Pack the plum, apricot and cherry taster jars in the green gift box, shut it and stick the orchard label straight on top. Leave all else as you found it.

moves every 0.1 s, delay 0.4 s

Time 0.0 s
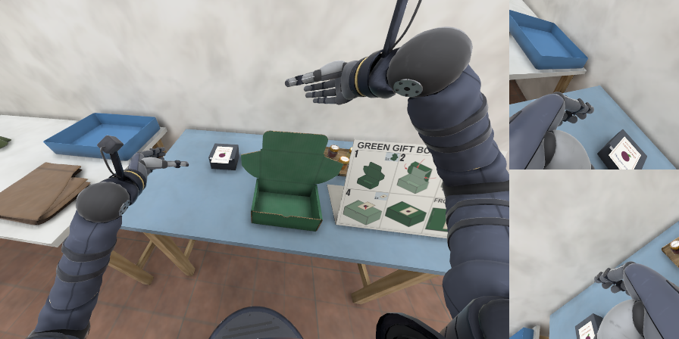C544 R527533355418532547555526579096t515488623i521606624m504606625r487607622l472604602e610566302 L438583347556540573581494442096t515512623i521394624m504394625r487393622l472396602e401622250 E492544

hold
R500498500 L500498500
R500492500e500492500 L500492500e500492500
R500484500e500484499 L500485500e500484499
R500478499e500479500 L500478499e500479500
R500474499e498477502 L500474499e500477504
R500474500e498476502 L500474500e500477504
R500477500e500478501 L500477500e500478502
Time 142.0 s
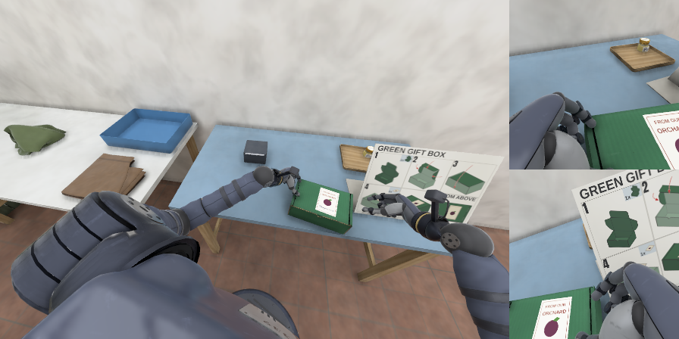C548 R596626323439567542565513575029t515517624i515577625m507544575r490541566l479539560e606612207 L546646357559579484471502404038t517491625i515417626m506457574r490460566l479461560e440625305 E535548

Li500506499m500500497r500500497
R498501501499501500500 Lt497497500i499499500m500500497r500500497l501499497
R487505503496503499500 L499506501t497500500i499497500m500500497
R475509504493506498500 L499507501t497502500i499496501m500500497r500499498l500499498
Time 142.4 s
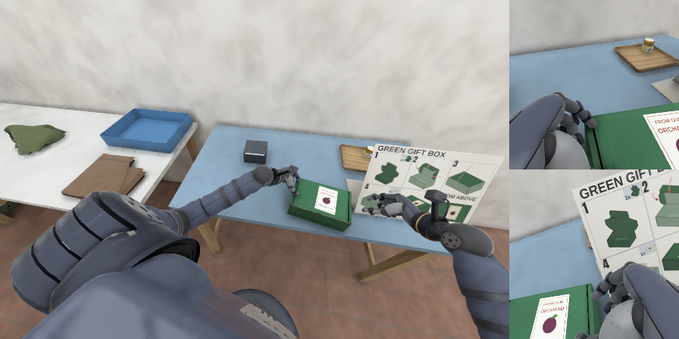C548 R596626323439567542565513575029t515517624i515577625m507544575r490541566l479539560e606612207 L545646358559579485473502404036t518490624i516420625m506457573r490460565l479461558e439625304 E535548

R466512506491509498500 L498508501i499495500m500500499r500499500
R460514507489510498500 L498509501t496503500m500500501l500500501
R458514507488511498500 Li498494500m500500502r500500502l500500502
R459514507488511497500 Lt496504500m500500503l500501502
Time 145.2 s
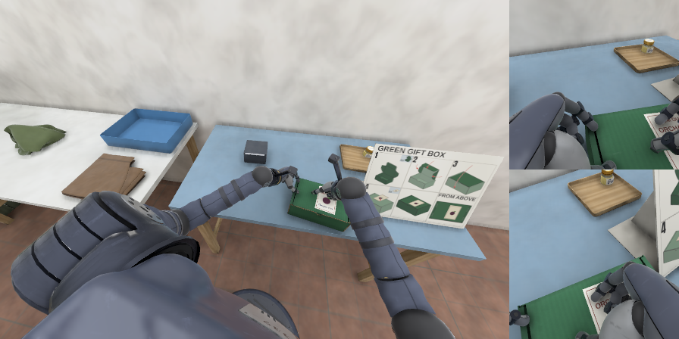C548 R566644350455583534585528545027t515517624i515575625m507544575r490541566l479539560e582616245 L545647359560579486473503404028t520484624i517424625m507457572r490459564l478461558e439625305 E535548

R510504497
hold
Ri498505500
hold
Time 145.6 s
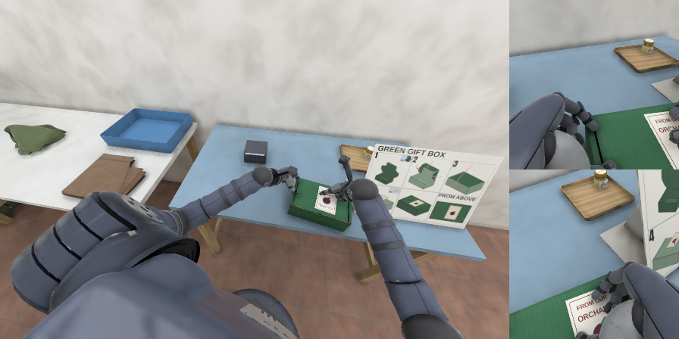C548 R574644348455583534585527545029t515517624i515577625m507544575r490541566l479539560e586616242 L545647358560579486473503404028t520484624i517424625m507457572r490459564l478461558e439625305 E535548

R501505499i498504501
R499505495
R497505490i499503500
R495506485
R493507482i498500500
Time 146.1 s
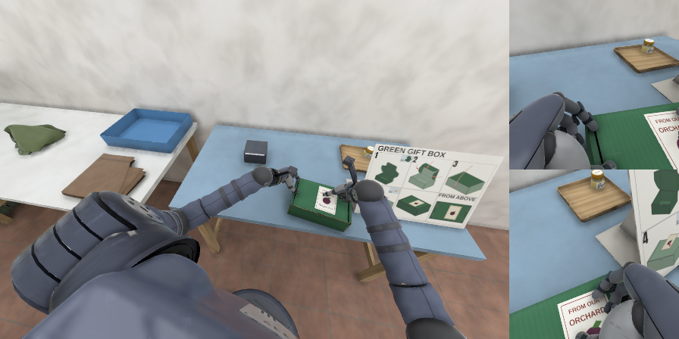C548 R577644347455583534585527545029t515517624i515579625m507544575r490541566l479539560e587616241 L545647358560579486473503404028t520484624i517424625m507457572r490459564l478461558e439625305 E535548

R492506481i498499500e503506484
R492506481i498498500
R492507482
R491506482i499498500
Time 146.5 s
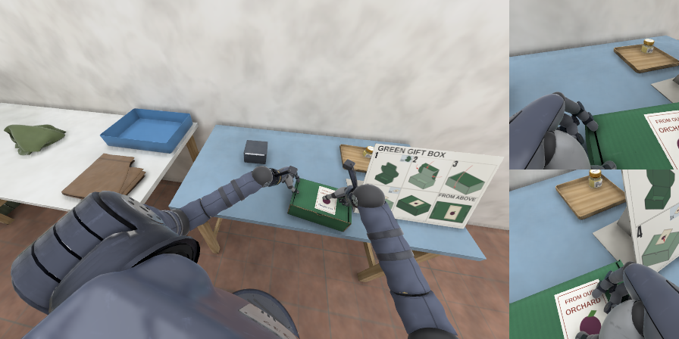C548 R575644342456583535585527545030t515517624i515581626m507544575r490541566l479539560e587618238 L545647358560579486473503404029t520484624i517424625m507457572r490459564l478461558e439625304 E535548

R491506481
R492506482
R493506484
R494505487
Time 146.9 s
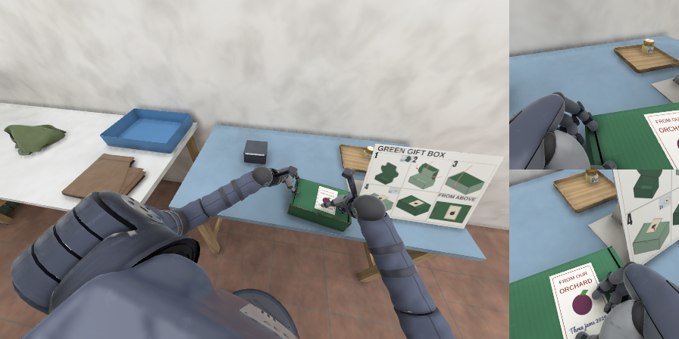C548 R572644334456583535585527545029t515517624i515578626m507544575r490541566l479539560e588620231 L545647358560579486473503404029t520484624i517424625m507457572r490459564l478461558e439625305 E535548

R496505493i499500499
hold
Ri499501500
hold
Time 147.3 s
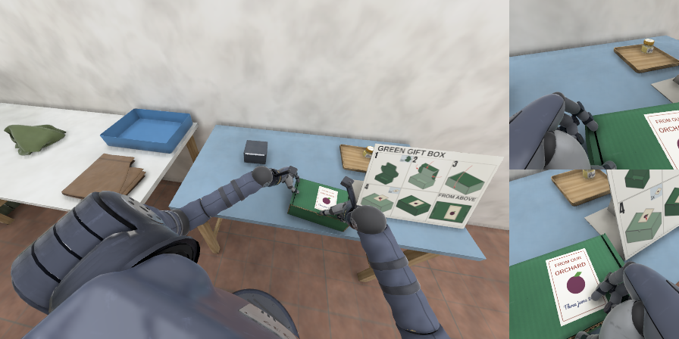C548 R569645327456583535585527545028t515517624i515576626m507544575r490541566l479539560e587623225 L545647358560579486473503404029t520484624i517424625m507457572r490459564l478461558e439625305 E535548

R500503500
R499499499
R499494498
R499490494502501500500i500501500
R499490489505503499500i501500500
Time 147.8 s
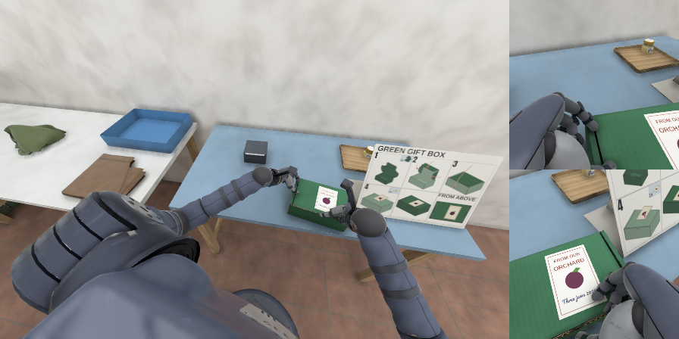C548 R568645326456583534585527545028t515517624i515576625m507544575r490541566l479539560e587623223 L545647358560579486473503404029t520484624i517424625m507457572r490459564l478461558e439625305 E535548

R499497480510506497500e501507469
R499503473514507496500e497510454
R499509472515508496500e491510449
R501513476514508496500
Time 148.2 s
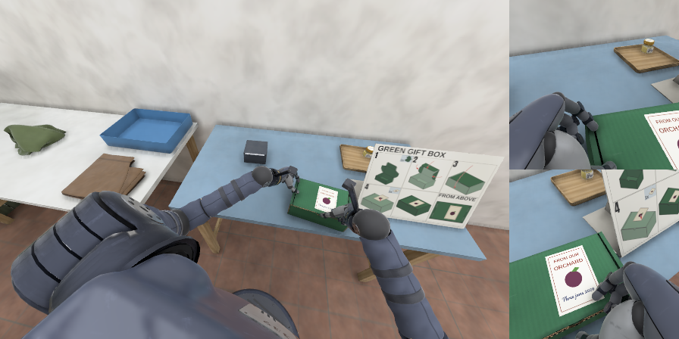C548 R568642324456583535586527544029t515517624i514577625m507544575r490541566l479539560e588624222 L545647358560579485473502404029t520485624i517424625m507457572r490459564l478461558e439625304 E535548

R503521485513507496500
R504528494512506496500
R506528499511506497500
R506523503508505498500
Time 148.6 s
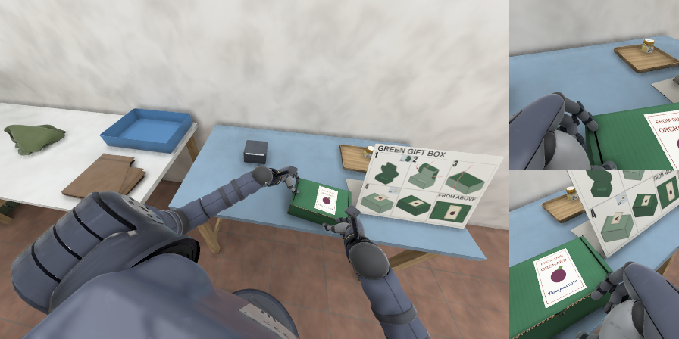C548 R568643313466575556592513538029t515517624i515577625m507544575r490541566l479539560e586627205 L545647359559579486473502404029t520484624i517424625m507457572r490459564l478461558e439625305 E535548

R506514509504503499500
R505506514502501499500e501501510
R505501514e504500512
R504501512
